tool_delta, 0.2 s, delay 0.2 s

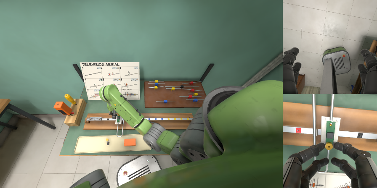R -158 694 332, -1 100 7, -99 0 -12, 18, tips 18 -17 147, 18 16 146, -18 10 144, -18 -10 144. L -484 640 -311, 0 100 0, -15 0 99, 126, tips 18 74 147, 18 -74 147, -18 -74 147, -18 74 147. Base. Head -25 55. Camera 774, 0 82 57, 100 0 0

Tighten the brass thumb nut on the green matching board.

R502508499496500438503t500499499i500502500m500506502r500494502 L500500500 B500500500
